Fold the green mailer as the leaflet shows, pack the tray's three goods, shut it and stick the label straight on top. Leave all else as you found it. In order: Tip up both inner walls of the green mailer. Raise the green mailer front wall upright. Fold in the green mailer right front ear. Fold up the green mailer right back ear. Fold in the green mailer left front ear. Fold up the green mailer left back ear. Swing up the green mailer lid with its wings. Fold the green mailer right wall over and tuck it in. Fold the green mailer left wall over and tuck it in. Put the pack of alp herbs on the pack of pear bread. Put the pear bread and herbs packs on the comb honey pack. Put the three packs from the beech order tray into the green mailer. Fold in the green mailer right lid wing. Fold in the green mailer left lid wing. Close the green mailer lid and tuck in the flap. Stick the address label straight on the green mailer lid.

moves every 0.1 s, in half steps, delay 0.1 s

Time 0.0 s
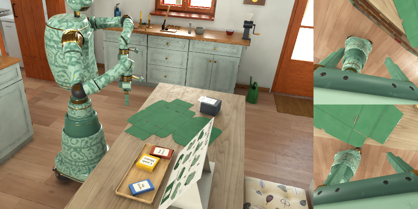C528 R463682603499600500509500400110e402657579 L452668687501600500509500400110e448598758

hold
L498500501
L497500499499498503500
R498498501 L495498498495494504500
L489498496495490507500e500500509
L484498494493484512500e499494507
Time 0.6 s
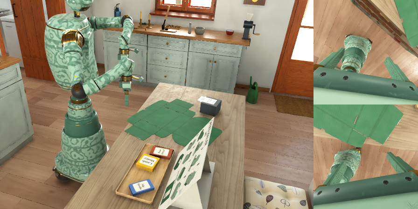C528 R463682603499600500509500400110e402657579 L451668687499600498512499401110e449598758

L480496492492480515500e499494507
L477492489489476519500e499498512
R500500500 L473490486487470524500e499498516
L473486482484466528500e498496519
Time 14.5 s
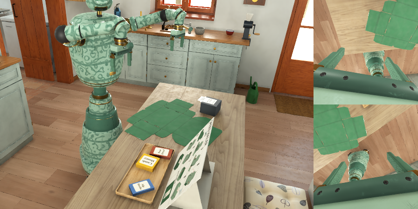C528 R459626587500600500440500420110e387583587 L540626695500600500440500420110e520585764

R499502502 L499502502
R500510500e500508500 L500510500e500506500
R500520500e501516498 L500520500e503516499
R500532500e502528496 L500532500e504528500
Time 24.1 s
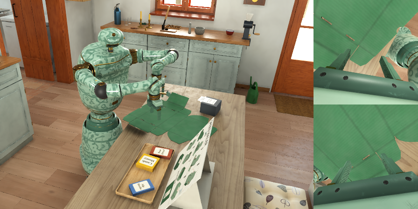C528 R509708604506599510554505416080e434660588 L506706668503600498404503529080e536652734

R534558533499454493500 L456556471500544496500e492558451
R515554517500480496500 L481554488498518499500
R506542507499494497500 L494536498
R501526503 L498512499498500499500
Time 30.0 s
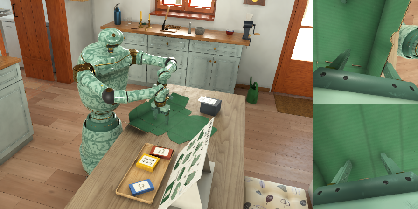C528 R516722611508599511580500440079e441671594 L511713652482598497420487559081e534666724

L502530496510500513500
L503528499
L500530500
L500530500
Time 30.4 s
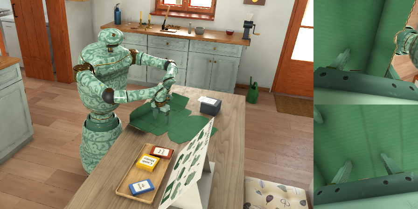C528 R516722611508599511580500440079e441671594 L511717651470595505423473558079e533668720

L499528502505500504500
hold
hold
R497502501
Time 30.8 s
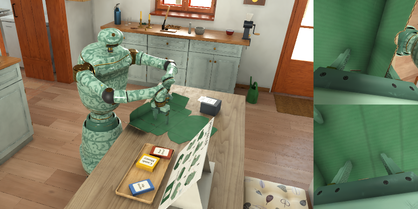C528 R516722611508599511580500440079e441672594 L511717651472596504422475558078e533669720

R493474497
R478438485 L499528502
R459414475
R436422467
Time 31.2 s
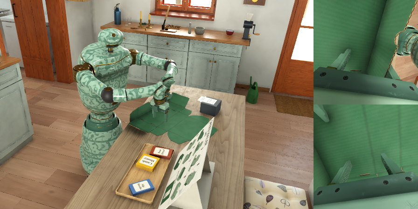C528 R514715610508599511580500440080e439668592 L511717651472596504422475558078e533669720

R415432464
R403444467
R399454478
R395480503
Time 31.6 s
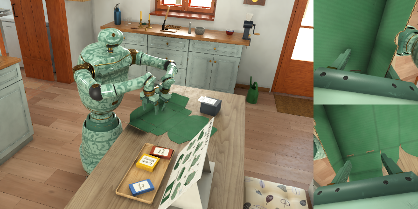C528 R497700604509599511580500440080e423660581 L511717651472596504422475558078e533669720

R401510525
R432546524
R469572511
R493576501
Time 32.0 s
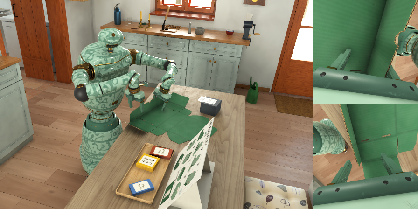C528 R477701607509599511580499440080e407660574 L511717651472596504422475558078e533669720

R504562495
R513534488
R521514480
R528504474
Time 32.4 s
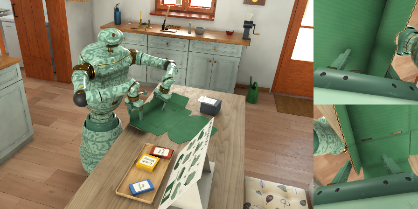C528 R477713606508599511580501440080e406667574 L511717651472596504422475558078e533669720

R533502472
R544502477
R555502481
R562502497
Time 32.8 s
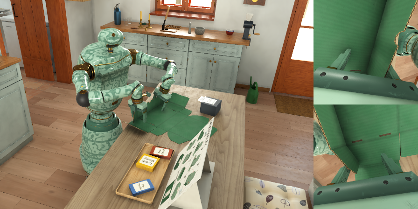C528 R483713601507599512580501440081e410667576 L511717651472596504422475558077e533669720

R562502512
R555502524
R546502531
R533502541
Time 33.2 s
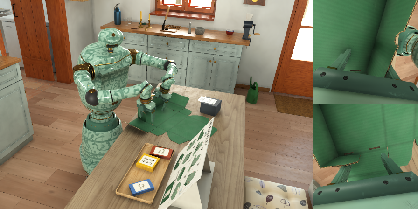C528 R495713603507599511580501440080e422667580 L511717651472596504422475558077e533668720

R522502548
R510502549
R501502546
R494504536
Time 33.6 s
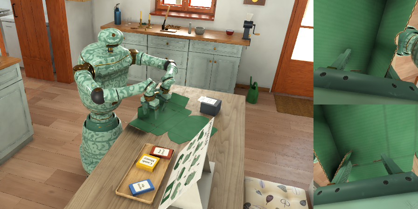C528 R500713613507599511580501440080e428667584 L511717651472596504422475558077e533668720

R489504526
R492504514
R500502500
R509502473
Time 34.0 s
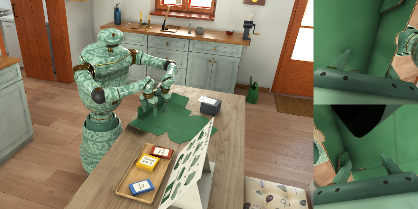C528 R498713619508599511580500440079e428666584 L511717651473596504422475558078e533669721

R512502444
R504504432
R492504434500504500500
R484502438499514502500
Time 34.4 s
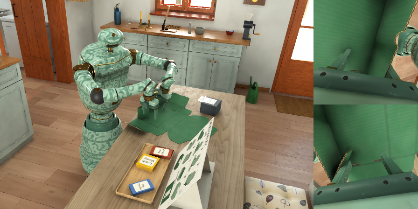C528 R499713610507599512580501440080e426667583 L511717651472596504422475558078e533669720

R485500442500530504500
R498498452501556507500
R510498459503578510500
R518500462504586510500
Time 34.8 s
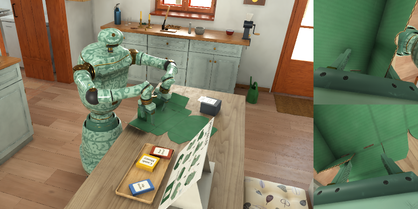C528 R496713599507599510564503423080e421665580 L511717651472596504422475558078e533669720

R520500461503588510500
R527502461503588510500
R535506462503590510500
R545512462503590510500
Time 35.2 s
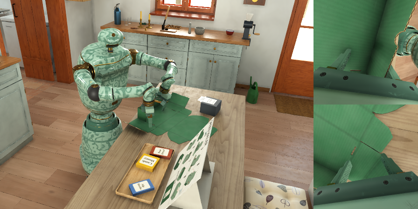C528 R500712591506599508504508400080e425660582 L511717651472596504422475558078e533669720

R551518465501584507500
R544532472500564504500
R528544483499540502500
R515534491500518500500
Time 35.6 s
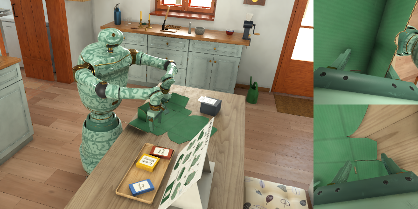C528 R508716584504600507447508416080e435660588 L511717651472596504422475558078e533668720

R506516496
hold
hold
hold
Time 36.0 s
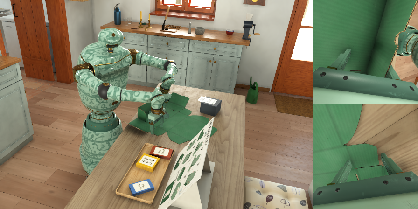C528 R510720583505600506440508420080e436662589 L511717651472596504422475558078e533668720

hold
R505504498
R506506496
hold
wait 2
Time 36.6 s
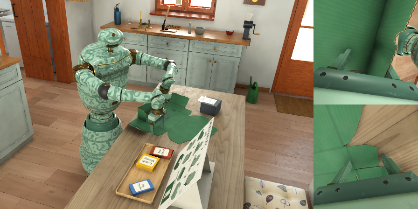C528 R510720583505600506440508420080e437662590 L511717651472596504422475558078e533668720

R504512500
R504520500
R504518500
R506510502500502500500
R508510507
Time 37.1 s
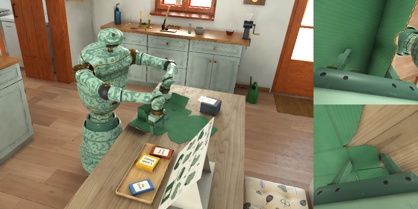C528 R511722583505600506440507420080e437663590 L511717651473596504422475558078e533669720

R513508512
R513504512
R510500508
R507492505
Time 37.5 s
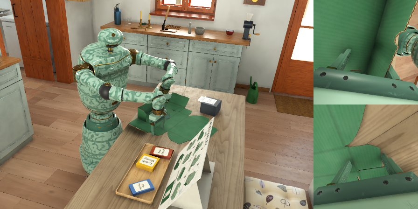C528 R512722584504600505440506420082e438663591 L511717651473596504422475558078e533669720

R507482505
R510474508
R513468512
R517464518
